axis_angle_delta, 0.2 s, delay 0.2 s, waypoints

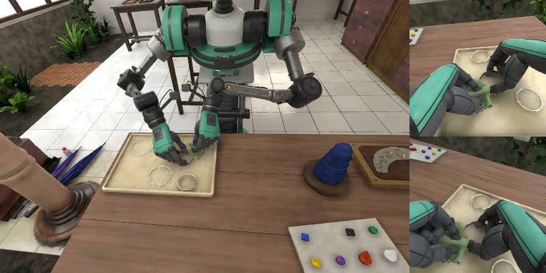R 557 -121 20, -5 49 -87, 99 10 0, 16, tips 16 24 124, 16 68 125, 6 43 71, -10 40 63, -21 39 57. L 516 -93 22, 16 -48 -86, -95 -31 0, 0, tips 15 -43 123, 16 -59 124, 7 -45 62, -10 -43 56, -22 -42 51. Base. Camera 951 39 515, -70 -14 -70, -11 99 -9

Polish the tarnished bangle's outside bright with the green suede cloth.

right position: 0.0 0.2 -0.3; rotation: 0.75 0.62 -0.23 0.4; gripper: 3.1; thumb: -0.1 -1.0 0.1; index: -0.1 1.1 0.1; middle: 0.0 0.0 0.3; ring: 0.0 0.0 0.4; little: 0.0 0.0 0.2
left position: 0.4 0.2 0.0; rotation: 0.02 0.01 -1.00 2.4; thumb: 0.2 -0.8 -0.3; index: 0.1 0.7 -0.2; middle: 0.0 0.0 0.1; ring: 0.0 0.1 0.0; little: 0.0 0.0 0.0
base: 0.0 0.0 0.0
